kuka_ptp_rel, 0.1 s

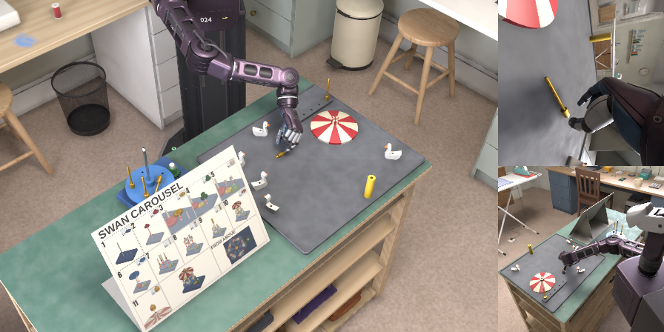R joints 78 -13 -104 68 -149 81 -131, 551 148 845, 33 -52 -79, 84 54 0, 15, tips 12 20 104, 13 58 105, 5 37 62, -9 34 55, -18 33 50. Torso joints 621. Base. Camera 1839 -175 2197, -67 11 -74, 16 99 0

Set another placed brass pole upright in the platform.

PTP_REL {A1 -0.70, A2 -0.26, A3 -0.76, A4 -1.28, A5 -0.77, A6 -0.98, A7 0.21}
GRIP(14.5)
